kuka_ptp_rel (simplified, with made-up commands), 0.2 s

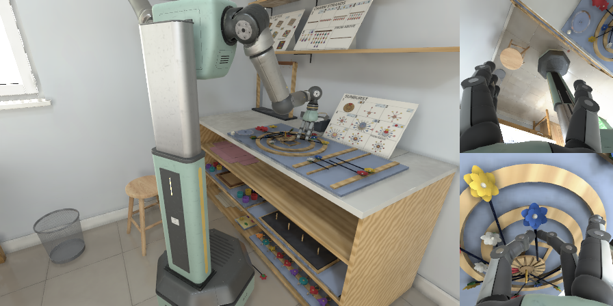R joints 23 14 -10 71 62 -110 124, 525 -366 875, -12 1 -99, -99 7 12, 0, tips 0 -11 145, 23 89 140, 0 7 147, -23 87 141. L joints 161 52 -139 121 -84 39 -127, 410 330 1315, 0 0 -100, 0 -100 0, 126, tips 0 76 145, 23 -74 147, 0 -74 147, -23 -74 147. Torso joints 888. Base. Camera -782 -694 1308, 77 50 -38, 54 -84 -2

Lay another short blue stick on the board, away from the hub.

R: PTP_REL {A1 -2.88, A2 1.18, A3 1.92, A4 3.93, A5 -5.15, A6 0.12, A7 -10.15}
R: GRIP(0.0)
